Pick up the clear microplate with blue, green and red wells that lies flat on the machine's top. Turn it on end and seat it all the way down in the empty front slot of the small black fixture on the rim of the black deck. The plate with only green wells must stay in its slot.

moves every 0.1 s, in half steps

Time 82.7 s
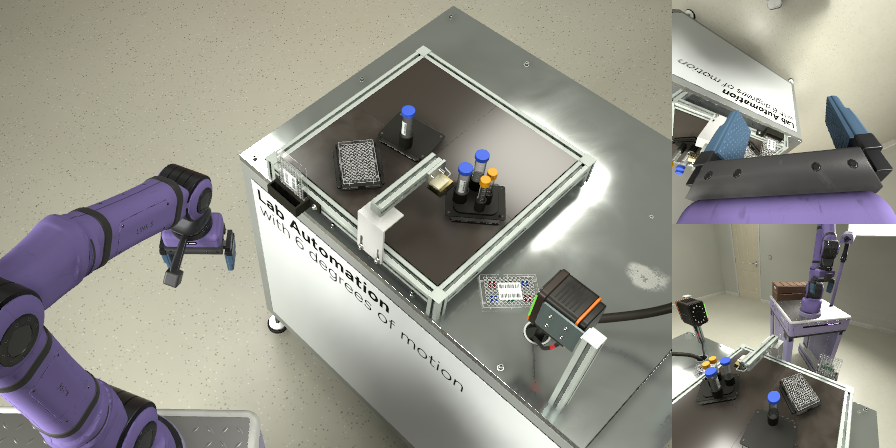C555 R429789434500600501400500502094e392689350

R499498497
R509500499500496500500
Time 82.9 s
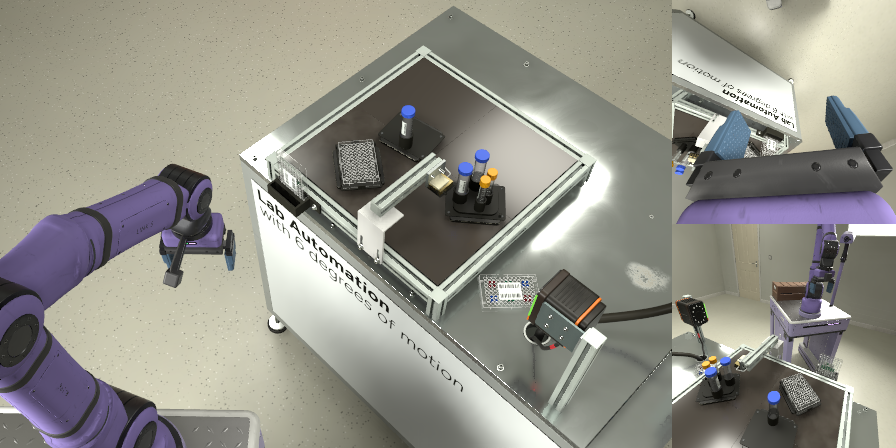C555 R429789434500600501400500502094e392689350

R523506502500492500500
R547514507500486500500
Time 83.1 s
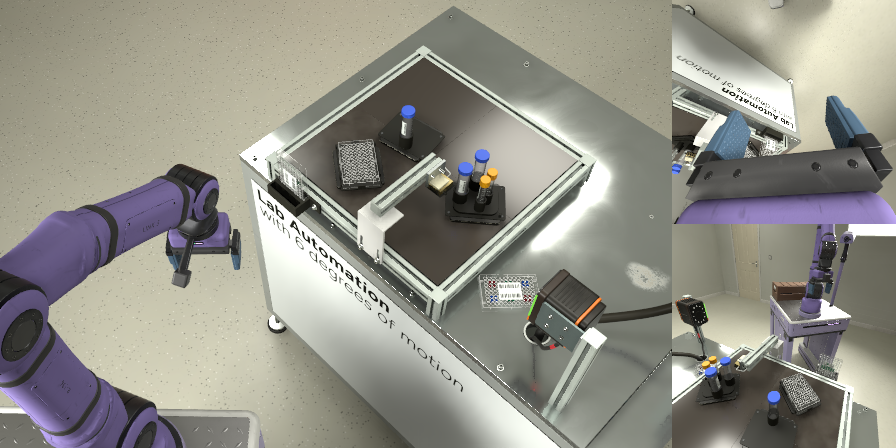C555 R433790435500600500400500498094e393688352

R572520512500478500500
R591524515500472500500
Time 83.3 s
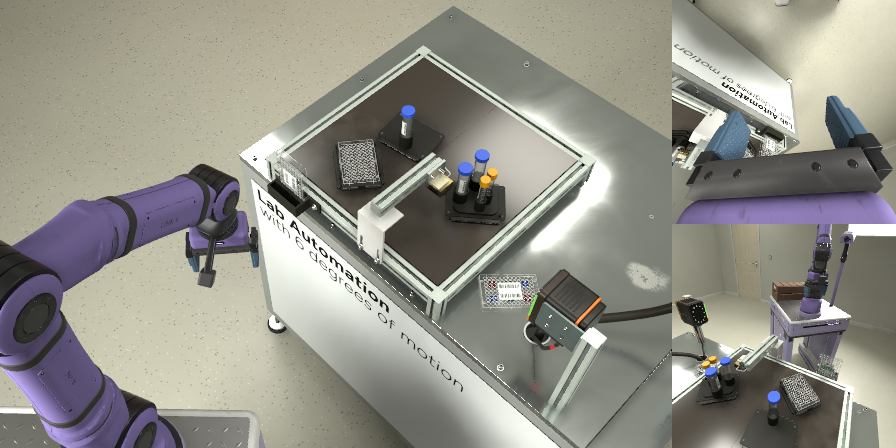C555 R442793437499600500401499489094e396688358

R599526516500470500500
R599526516501470498500
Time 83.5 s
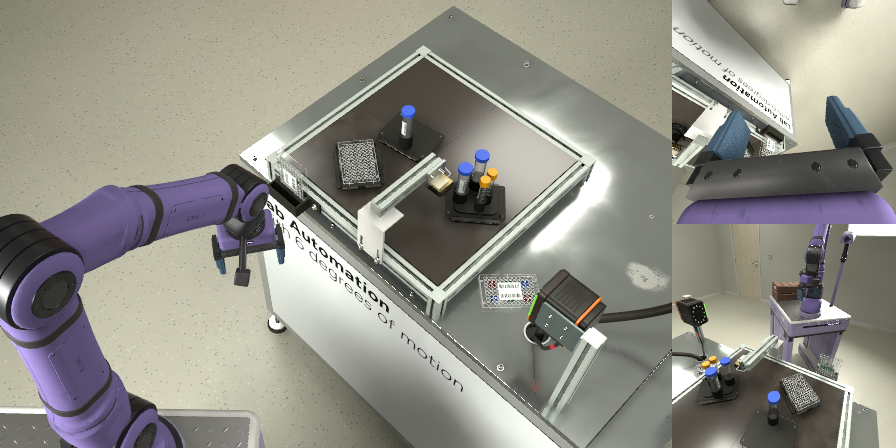C555 R453796439499600500403499477094e400688366

R598526518501468498500
R600526518502468501500
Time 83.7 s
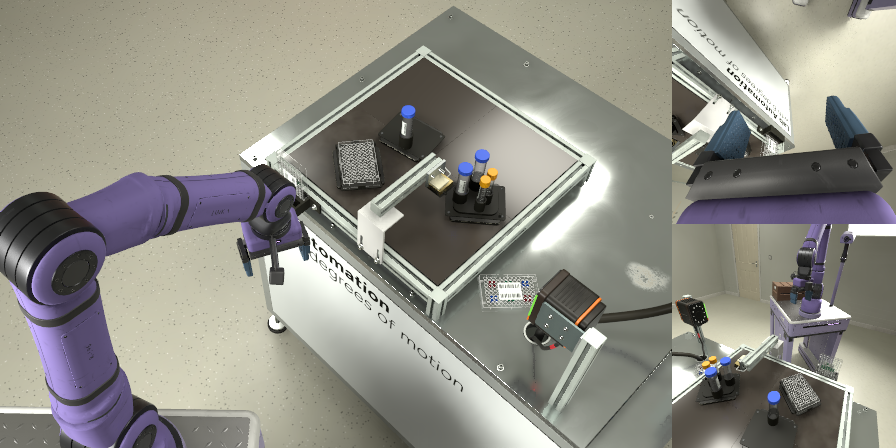C555 R464799441499600500406500465094e405689375

R601528516502470501500
R599528516501470498500
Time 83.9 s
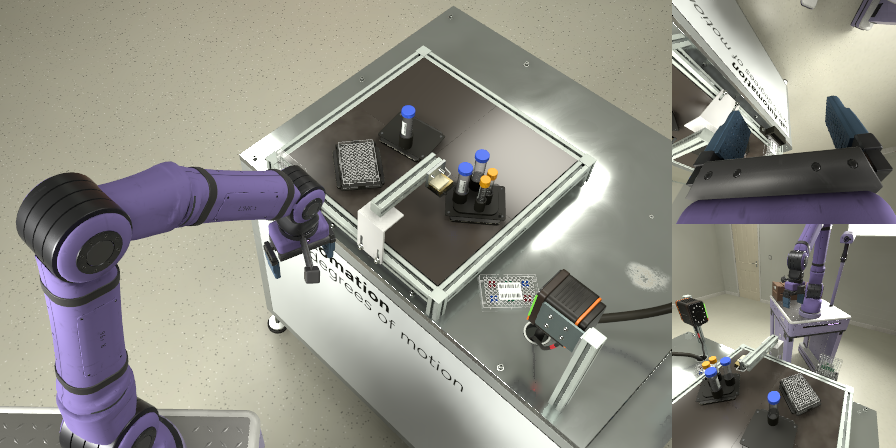C555 R475802443499600501411499455094e411691383

R598526518501468498500
R598524518501468498500
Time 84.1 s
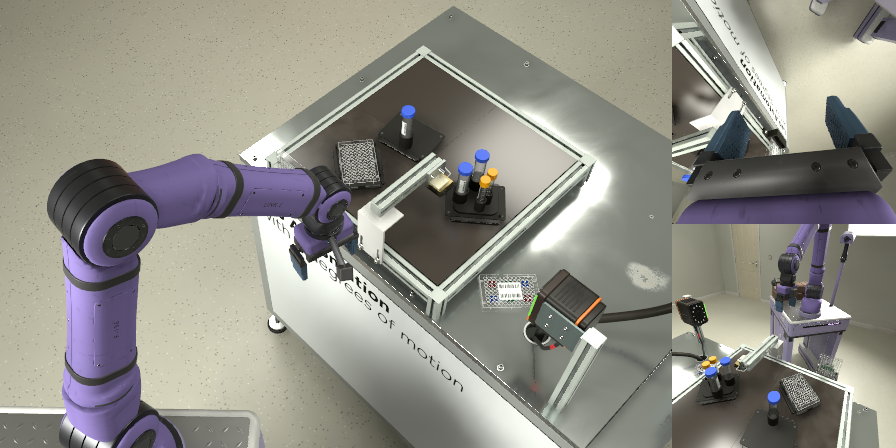C555 R486805445499600500417500444094e418693390

R599526516501470498500
R599526516501470498500
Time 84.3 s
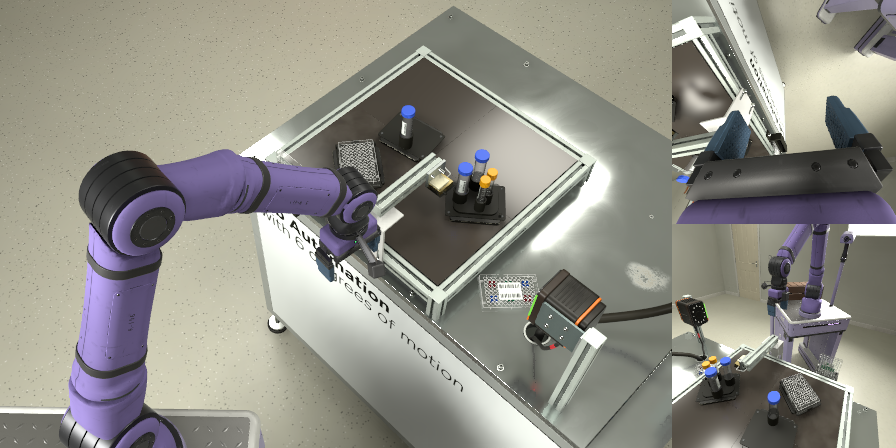C555 R497809447499600500424500435094e425697397

R598526518501468498500
R598526518502468501500
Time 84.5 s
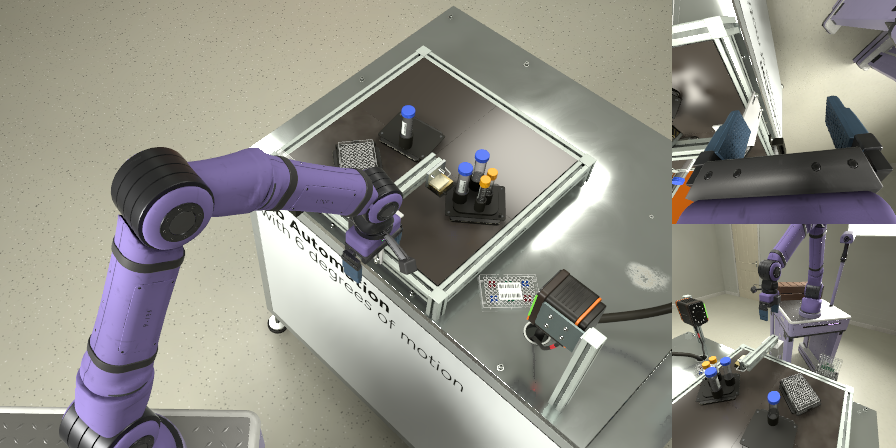C555 R508812449500600500433500426094e433701402

R598526518502470501500
R599526516501470498500
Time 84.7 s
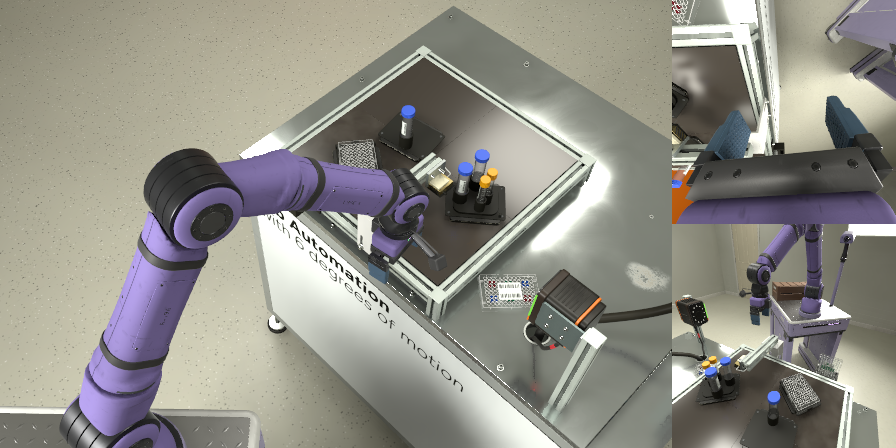C555 R519815451499600500441500419094e442706405

R598526518501470498500
R598526518501470498500
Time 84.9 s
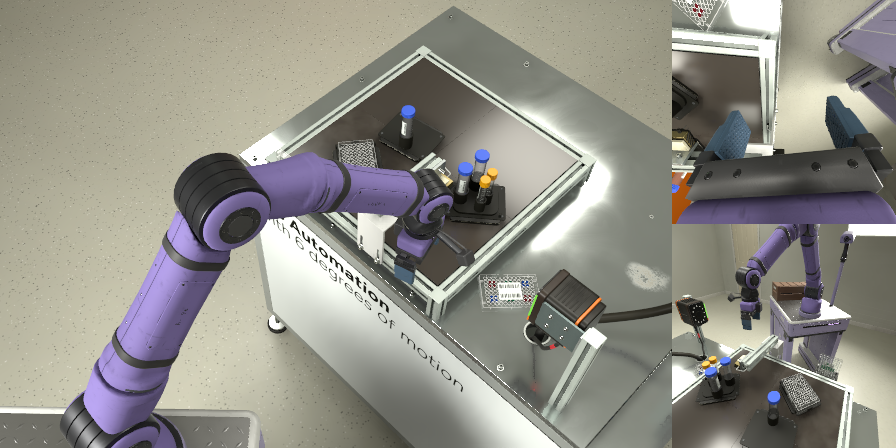C555 R530818453499600500451500413094e451712408

R596524517503470499500
R597524515503470499500
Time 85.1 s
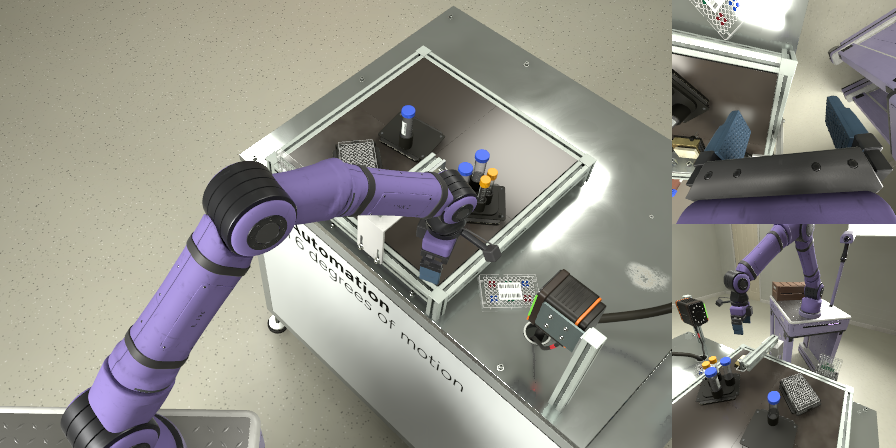C555 R541821455499600501462500408094e459718410

R597528515501470498500
R596532517501472498500
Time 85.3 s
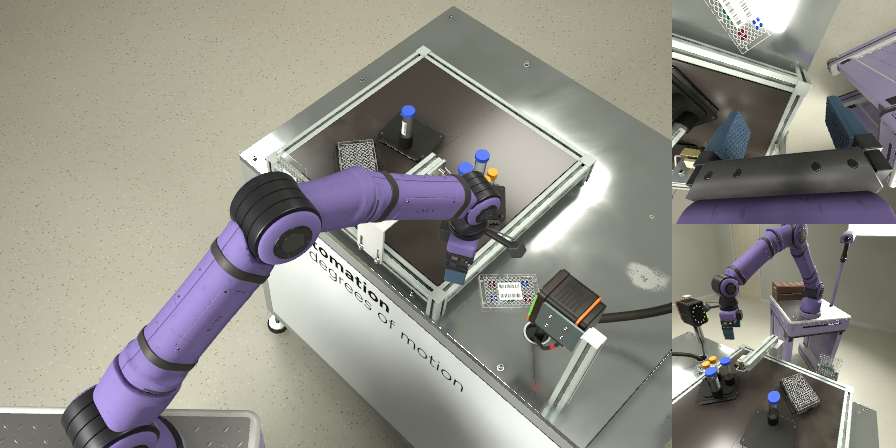C555 R552825457499600501473500404094e468726411

R594534516500472500500
R592538515500476500500
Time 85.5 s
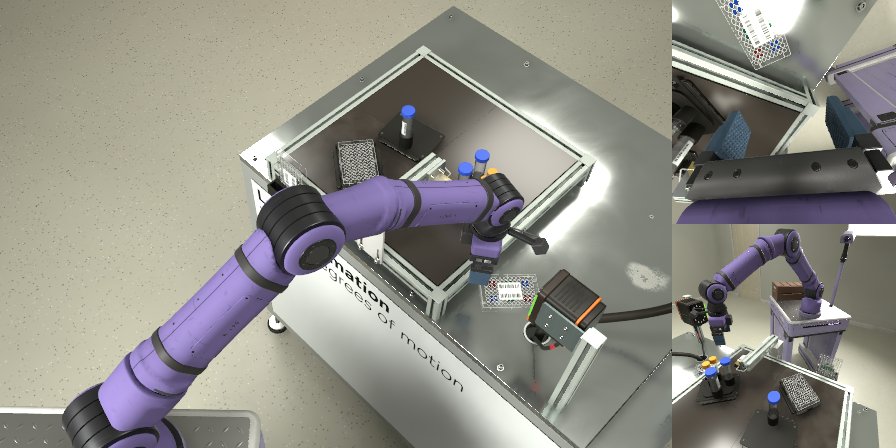C555 R563829459499600500483500401094e476735412

R591542515501478498500
R589546512501480498500
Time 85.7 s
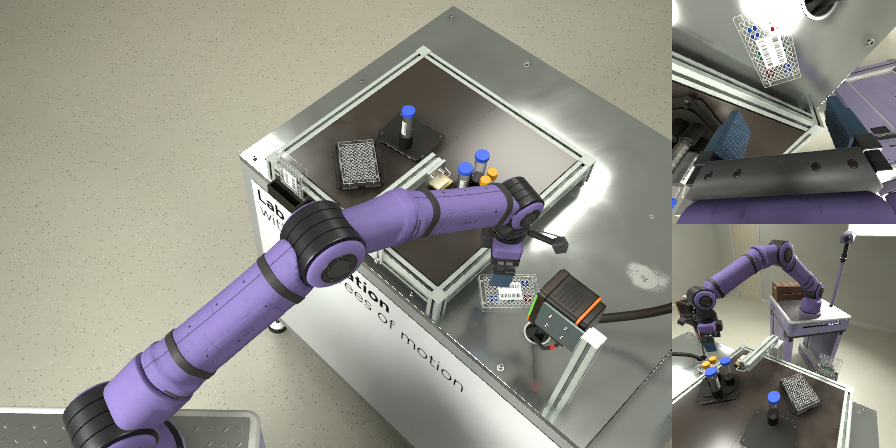C555 R573834460499600500491500400094e484746413

R587548513503482499500
R577546512503486499500
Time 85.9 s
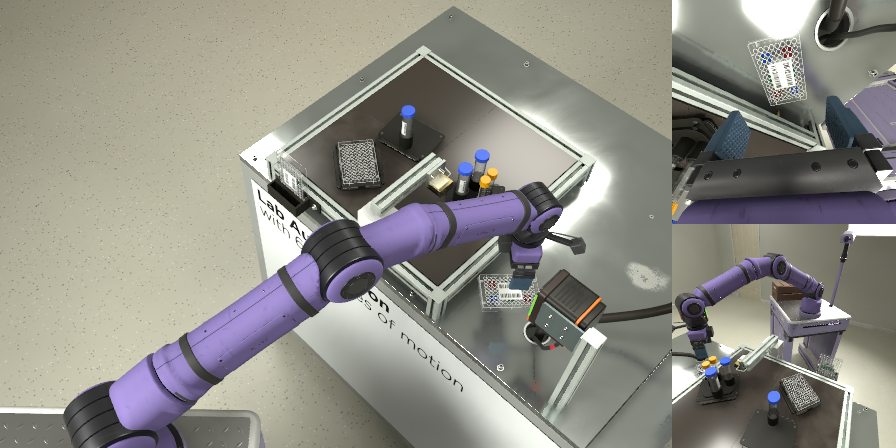C555 R582840462499600501497501400094e491759414

R565540509501488498500
R545530506501492498500
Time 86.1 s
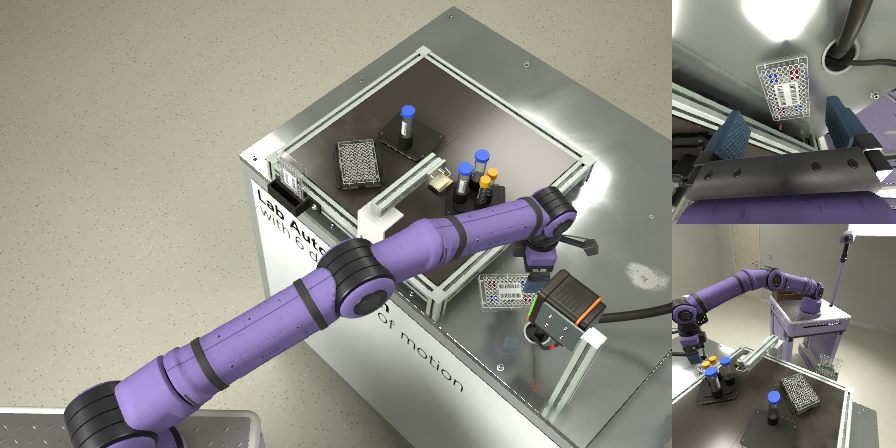C555 R589844463499600501502501400094e497774414

R526518504501496498500
R512506502
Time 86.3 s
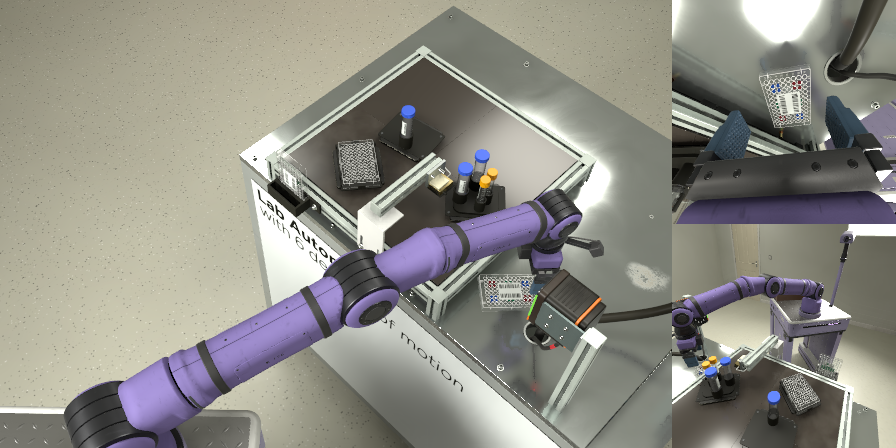C555 R591846463500600501503501400094e499782415

hold
R498498499500500500500
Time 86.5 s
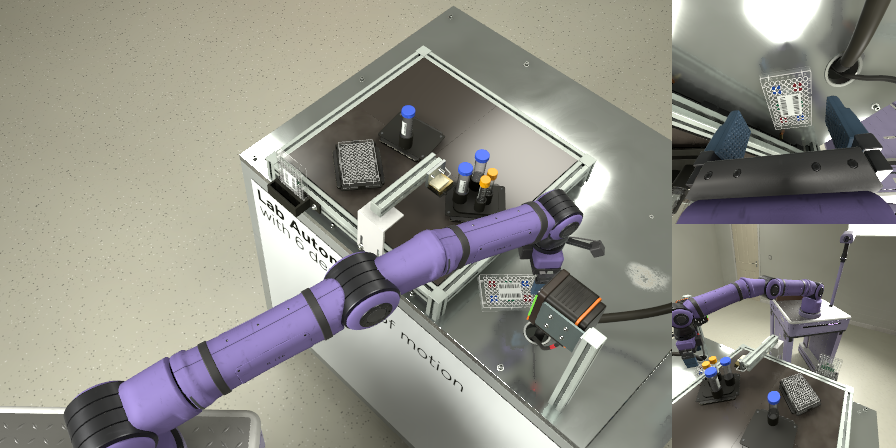C555 R592846463500600501503501400094e499785415

hold
hold
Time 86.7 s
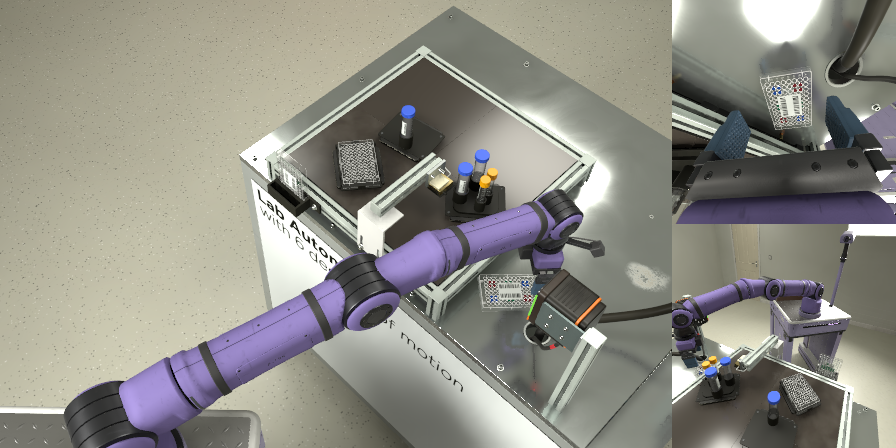C555 R592846463500600501503501400094e499786415

hold
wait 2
R495494496
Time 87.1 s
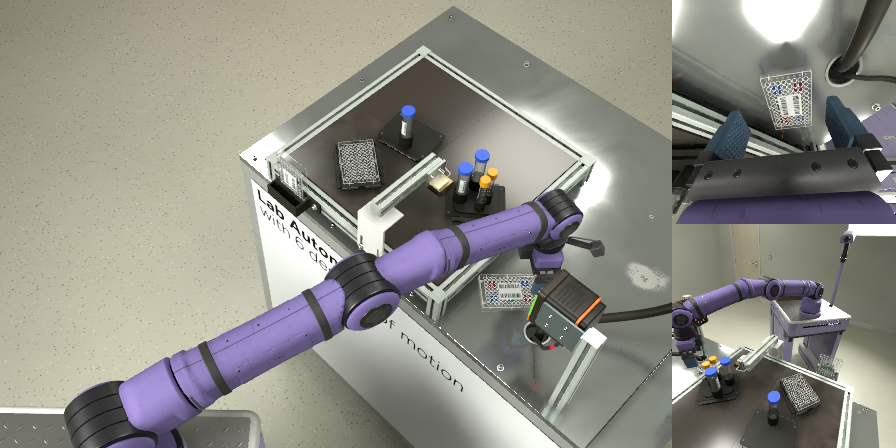C555 R592846463500600501503501400094e499786415

R495492496
hold
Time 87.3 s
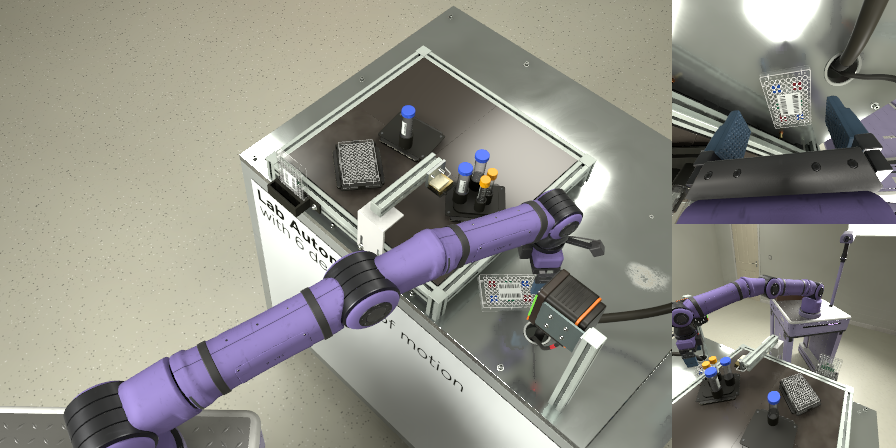C555 R591846463500600501503501400094e499784415

hold
R497512497
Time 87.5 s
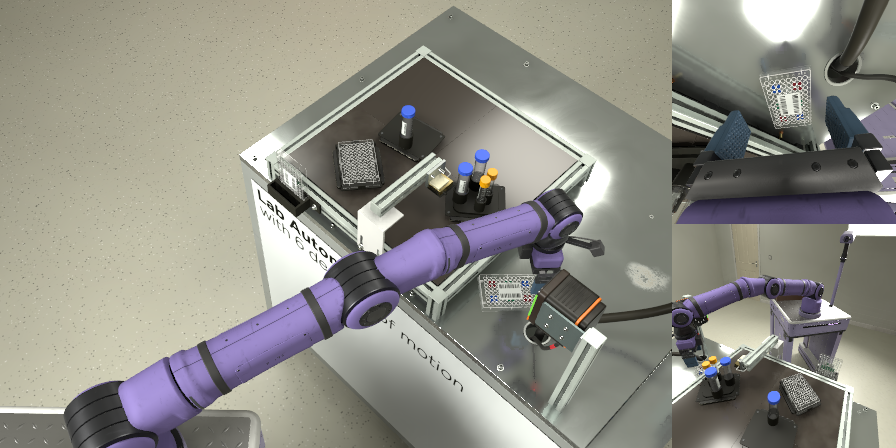C555 R591846463500600501503501400094e499784415

R495530496
R496554494500502500500
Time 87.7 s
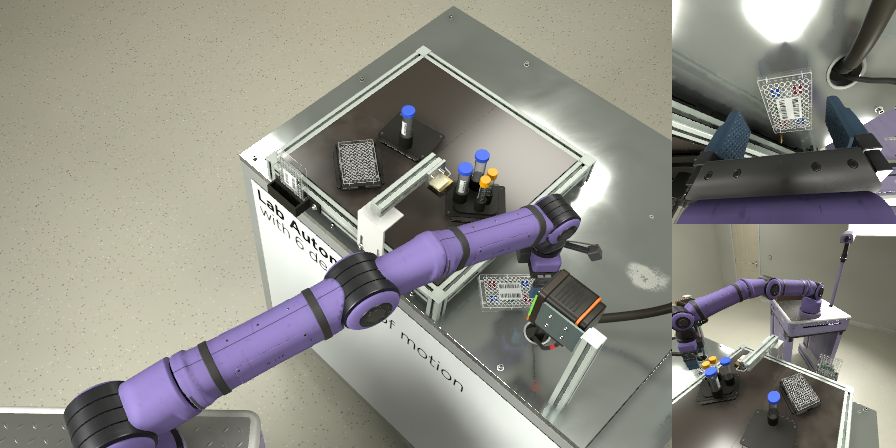C555 R591849463500600501503501400094e499785415

R498568493501504498500
R498568493
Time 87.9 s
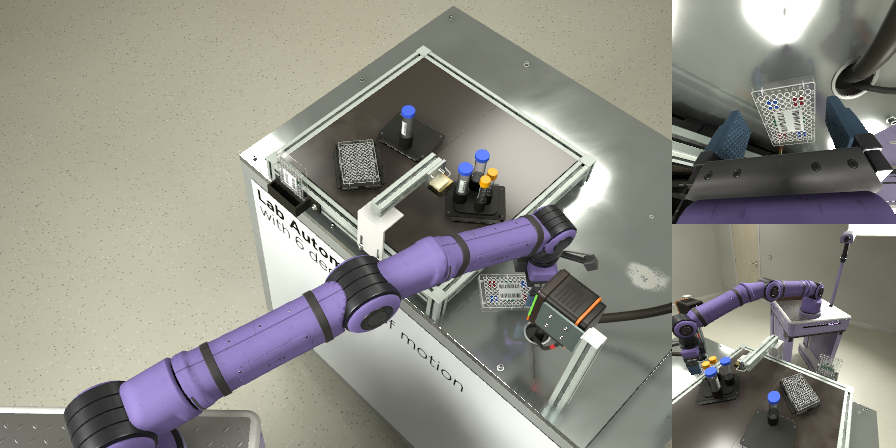C555 R591859462500600501501501400094e500787415

R497554497
R498538499
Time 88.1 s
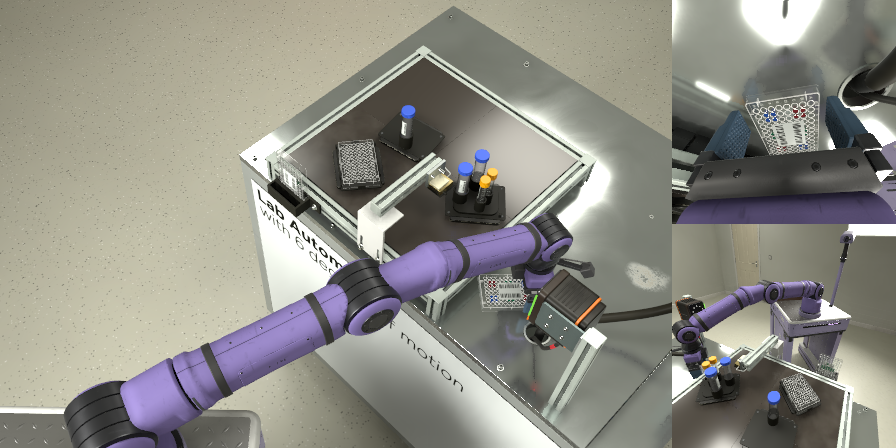C555 R591865462500600501501501400094e500790415

R499522497
R499508497
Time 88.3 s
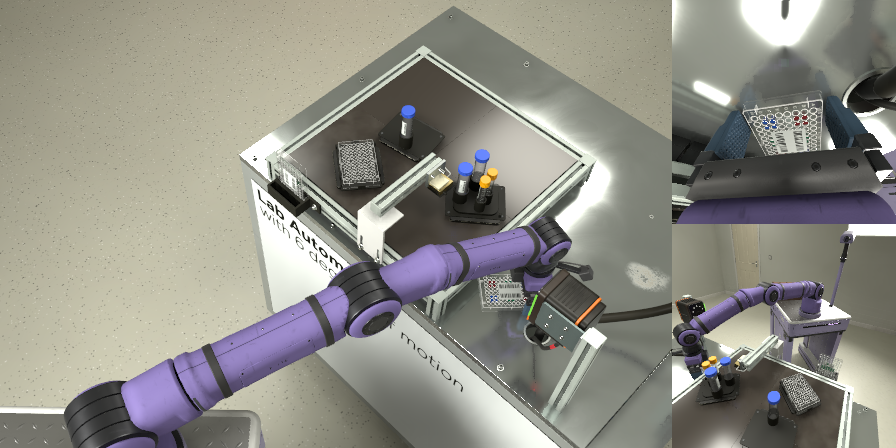C555 R591867462500600501501501400094e500792415

hold
hold
hold
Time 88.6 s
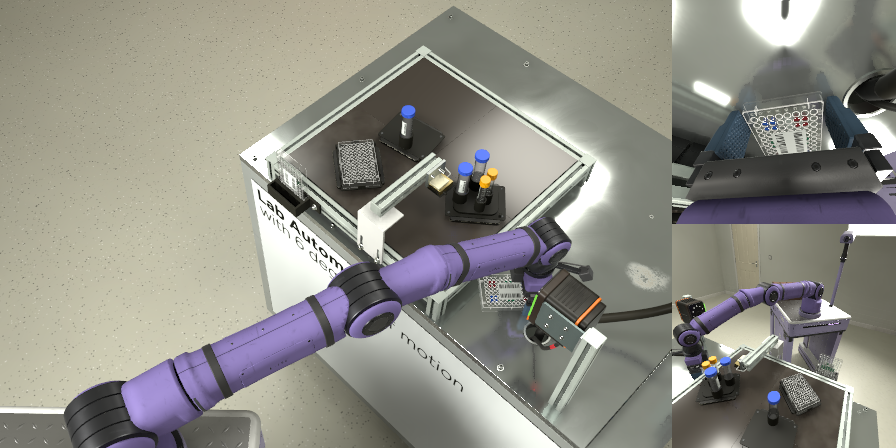C555 R591867462500600501501501400094e500793415

hold
R497496497500500500460
R497496497500500500460
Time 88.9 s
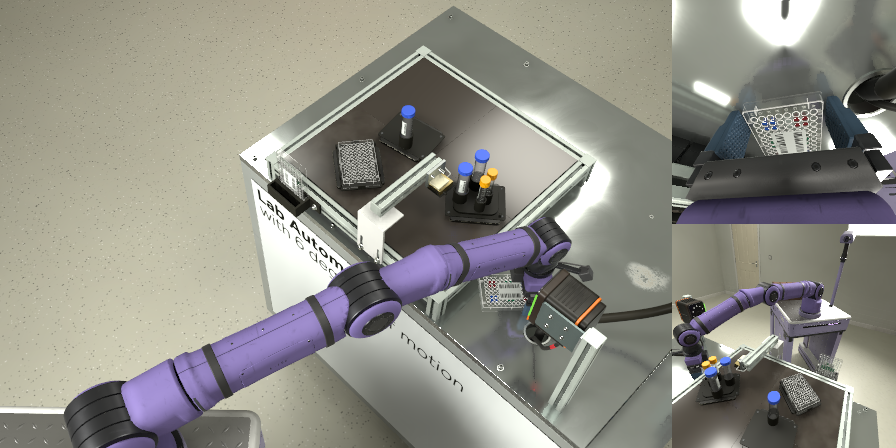C555 R591867462500600501501501400088e500793415

R498496499500500500460
R498496499500500500490
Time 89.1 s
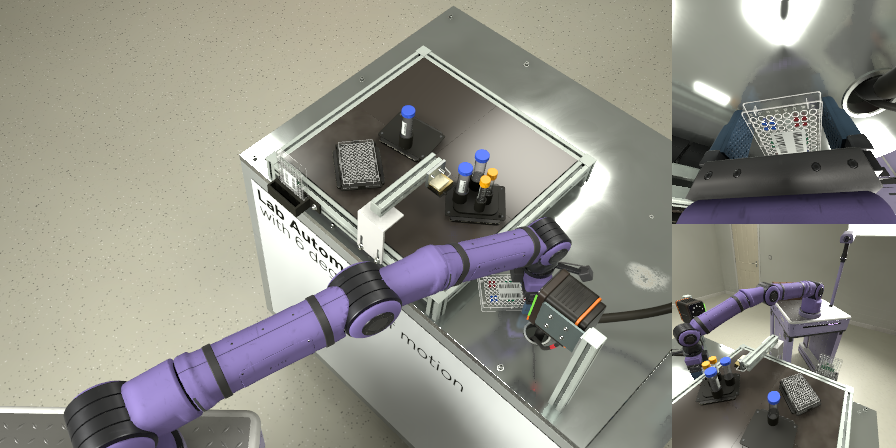C555 R591867462500600501501501400085e500793415

R497498497500500500490
R497496497500500500490
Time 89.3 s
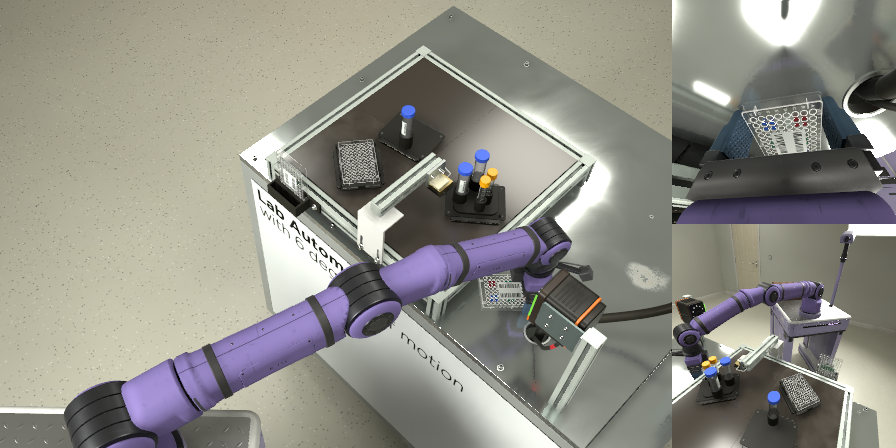C555 R591867462500600501501501400085e500793415

hold
hold
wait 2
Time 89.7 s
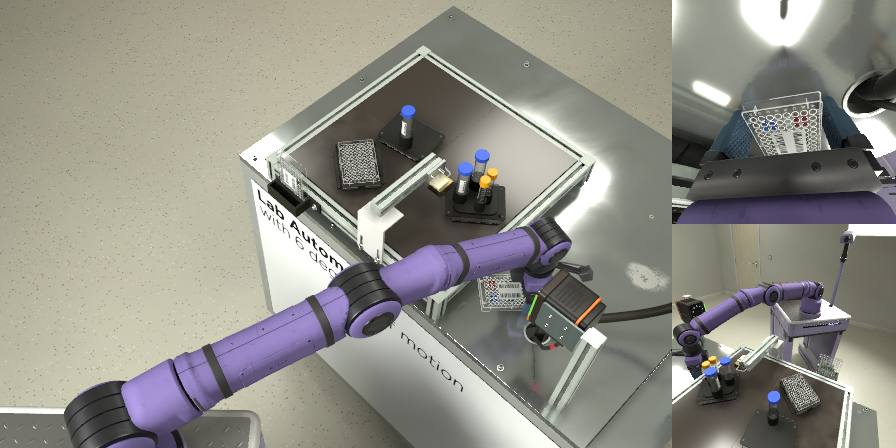C555 R591867462500600501501501400085e500793415

R505486491
R514474486
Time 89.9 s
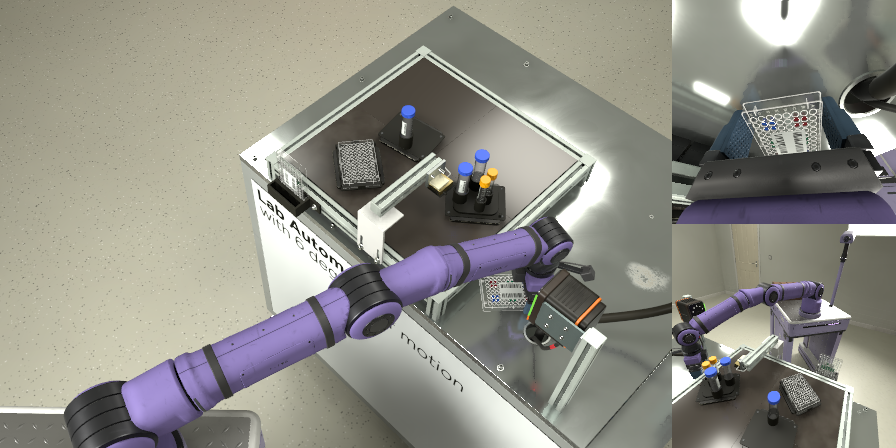C555 R592866461500600501501501400085e501793415

R518454481
R518436481
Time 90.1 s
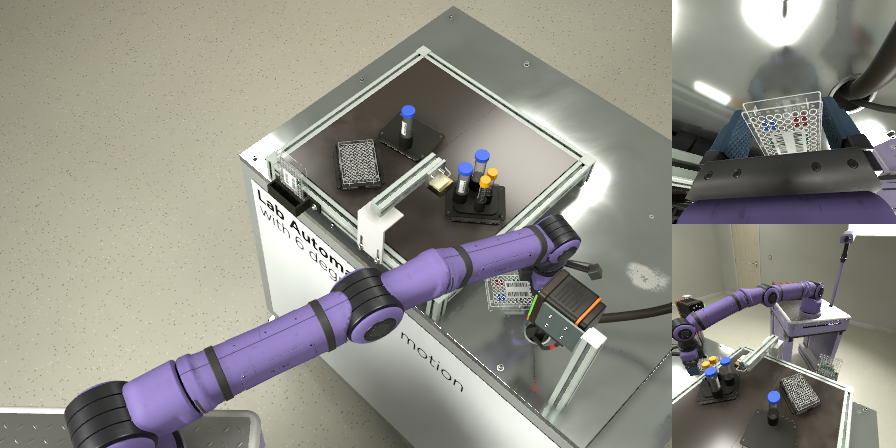C555 R595860459500600501501501400085e501795414

R509416486
R496406492
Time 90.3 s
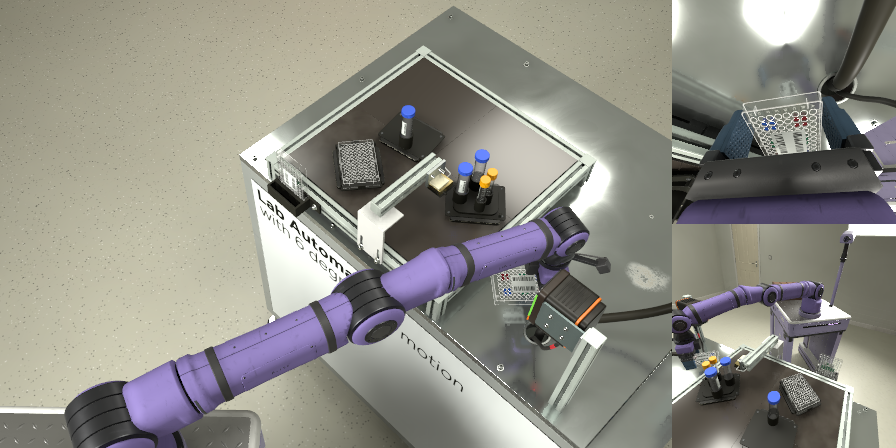C555 R596851459500600501501501400085e502795413

R493420497
R494446498
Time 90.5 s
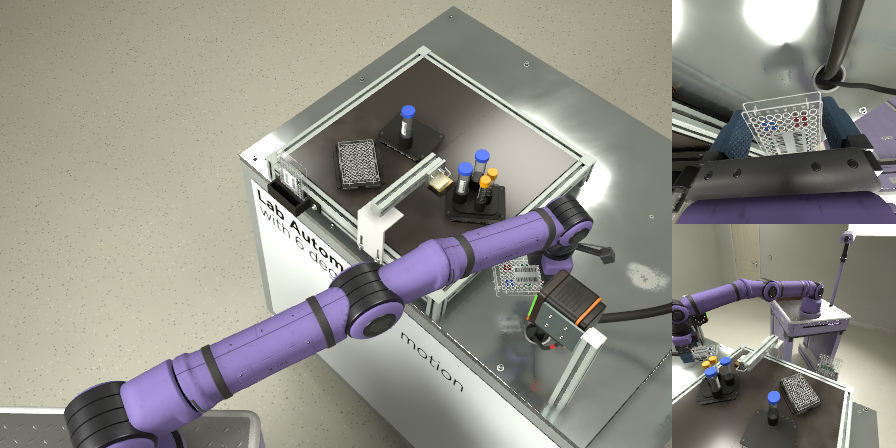C555 R595843458500600501501501400085e501788412

R494476498
hold
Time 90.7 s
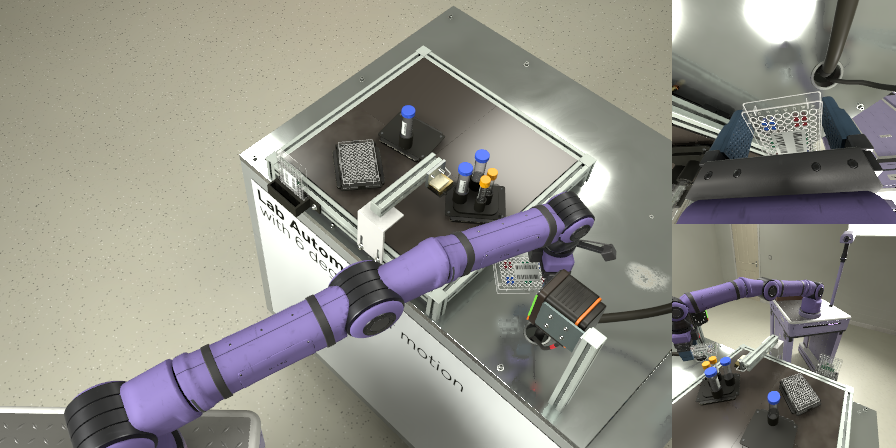C555 R595842458500600501501501400085e501787412

hold
hold
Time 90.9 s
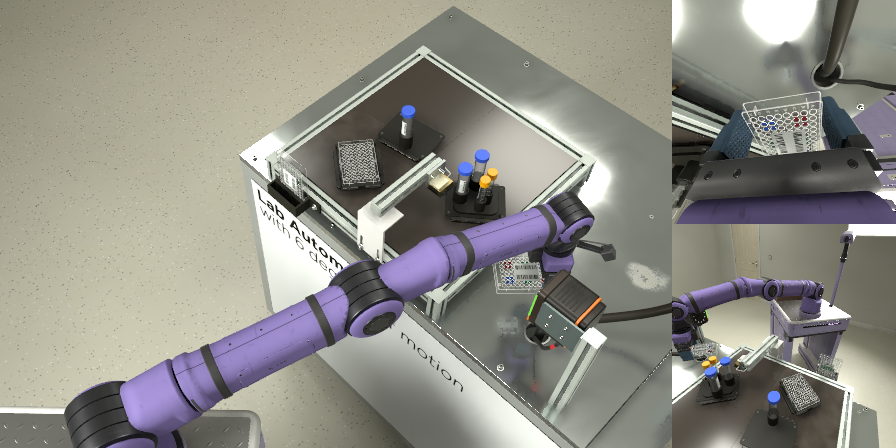C555 R595842458500600501501501400085e501787412

R486494497503498499500
R472492494504496495500
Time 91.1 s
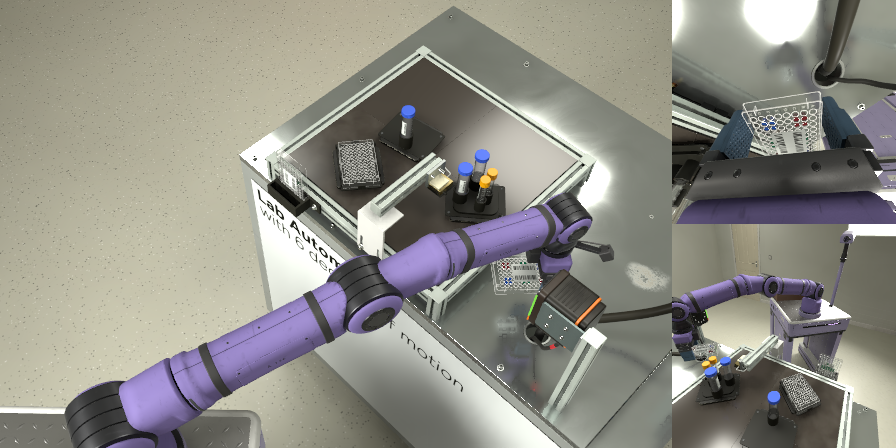C555 R593842458501600502502502400085e500782412

R457484490505494493500
R444486490505492491500e457376495
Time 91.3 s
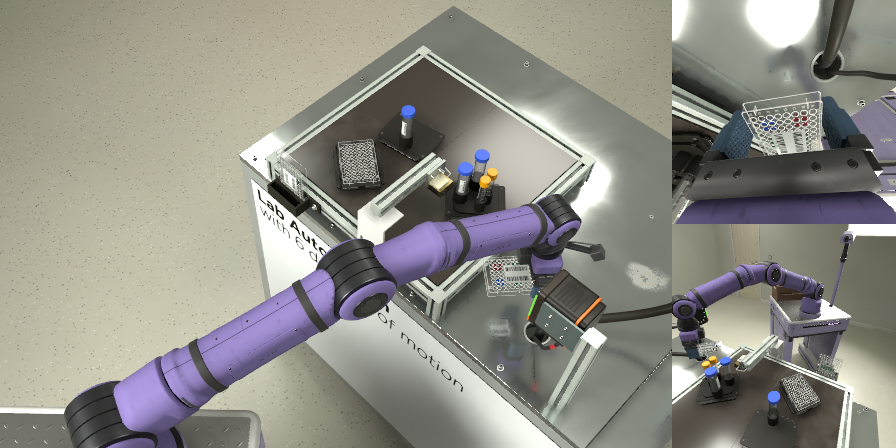C555 R588841457504600503505503400085e497768411

R438484489506490489500
R428482488504488489500
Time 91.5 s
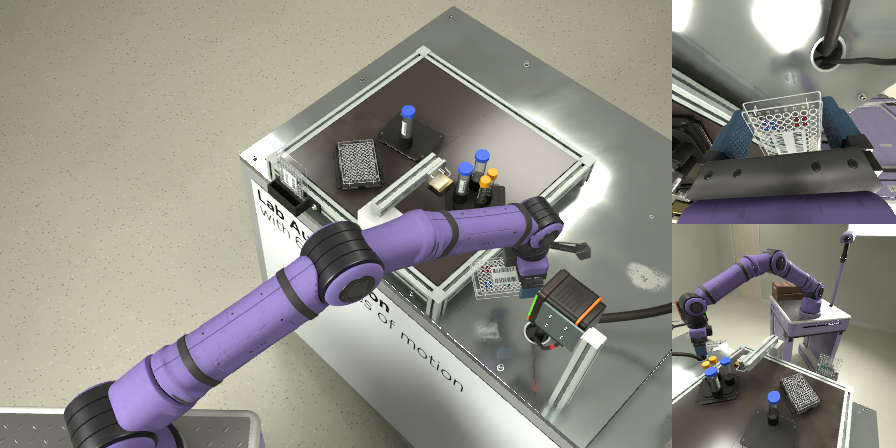C555 R582839456508600506509505401085e491755410

R410480483507486488500
R397478483510484485500e440384456
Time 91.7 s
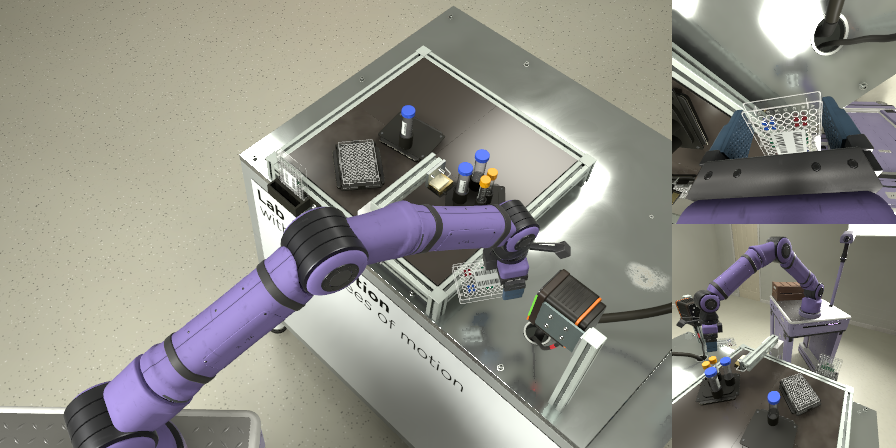C555 R572837455513599509515507401085e485742408

R394478482508484484500e447396435
R391480483508484484500e451410430
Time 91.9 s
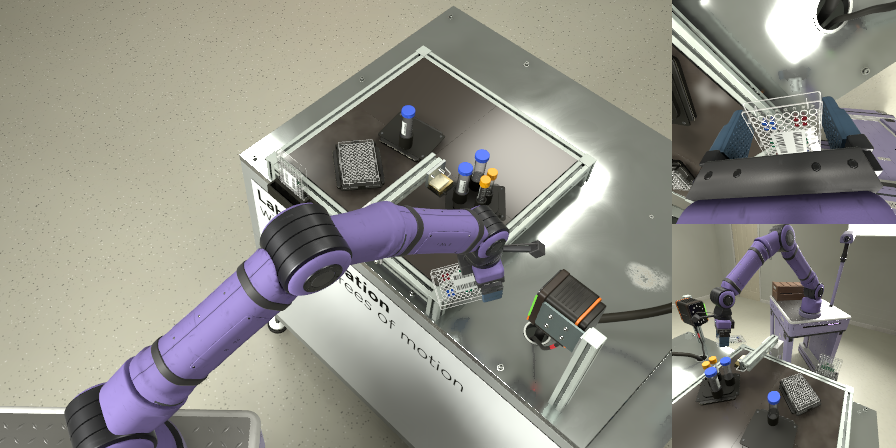C555 R560835453519597513521509403085e479731401

R392480485510484485500e448422438
R392478485510482485500e445430447
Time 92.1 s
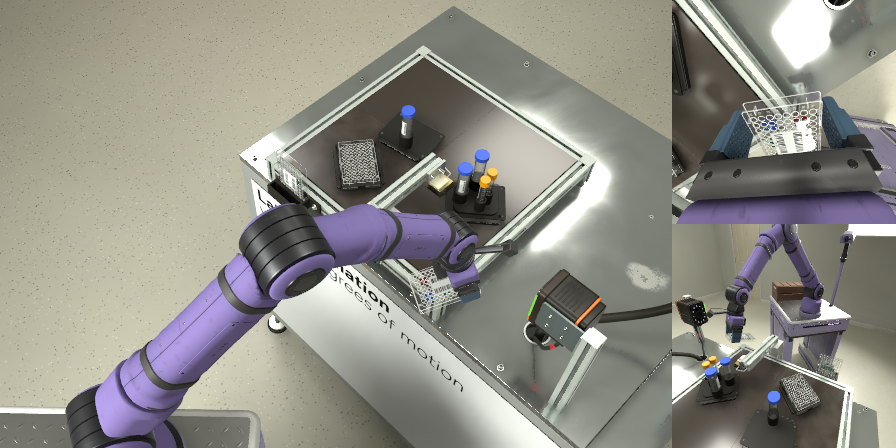C555 R548833452524595519528511405085e473722394

R392478485510482485500e441436457
R392478485508484484500e437442464
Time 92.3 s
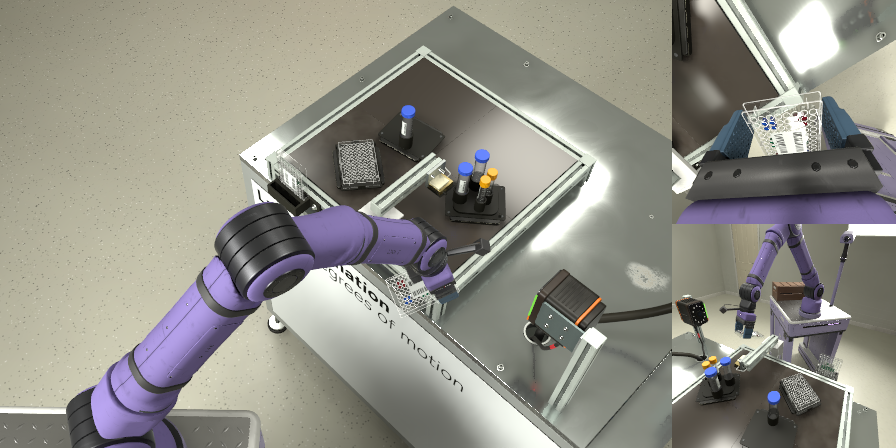C555 R537831450529593524535513407085e466715389

R392478487508484484500e429446478
R394478492511484483500
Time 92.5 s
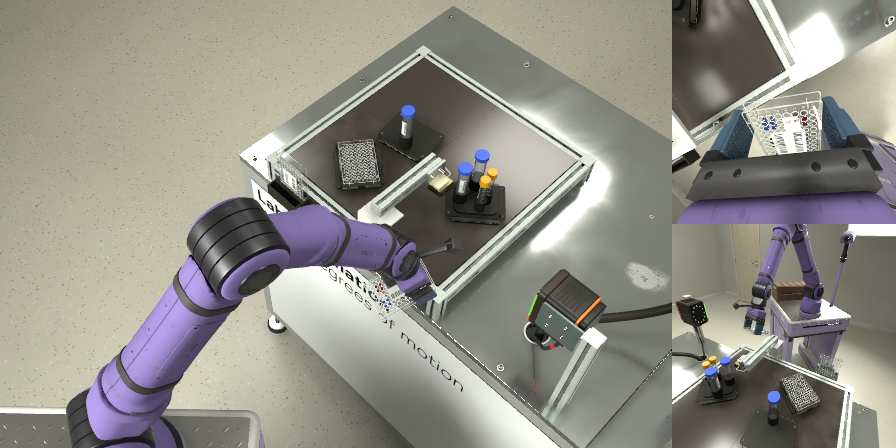C555 R525829449534590529541513410085e458708387

R401480503511484481500
R410482511510486480500
